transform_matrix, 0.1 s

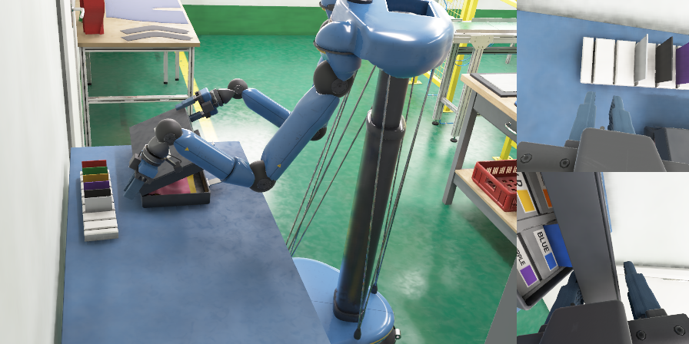R 594 -133 150, 85 32 -43, 40 15 90, 52. L 623 405 136, 48 14 -87, 29 -96 0, 20. Base. Camera 139 1868 1102, 7 -86 -50, -99 -12 8
right matrix: -0.351 0.398 0.848 0.594 0.936 0.150 0.317 -0.133 -0.001 0.905 -0.425 0.150; gripper: 0.052
left matrix: 0.830 0.291 0.477 0.623 0.253 -0.957 0.143 0.405 0.498 0.002 -0.867 0.136; gripper: 0.020
base: 0.000 0.000 0.000

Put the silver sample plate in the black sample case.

right matrix: -0.351 0.310 0.884 0.583 0.937 0.117 0.330 -0.138 -0.002 0.944 -0.331 0.130
left matrix: 0.830 0.291 0.477 0.623 0.253 -0.957 0.143 0.405 0.498 0.002 -0.867 0.135
